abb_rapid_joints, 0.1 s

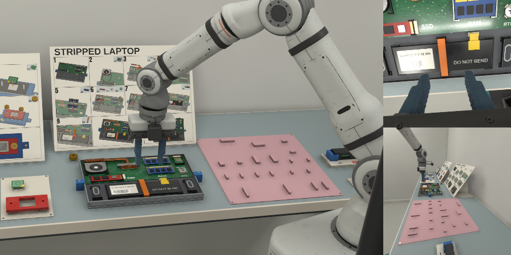R joints -34 36 98 0 45 49, 521 315 107, 1 0 -100, -25 -97 -1, 46. Torso joints 493. Base. Camera -715 975 923, 75 -47 -46, -49 -87 8
MoveAbsJ [-34.3,35.9,98.3,0.1,45.3,48.9], vmax, fine, tool0;
g_MoveTo 46.4;
Set_torso [493.0];
Set_base [0.0,0.0,0.0];

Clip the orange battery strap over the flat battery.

MoveAbsJ [-34.1,30.5,98.9,0.1,50.1,48.8], vmax, fine, tool0;
g_MoveTo 86.4;
Set_base [-0.1,0.0,0.0];
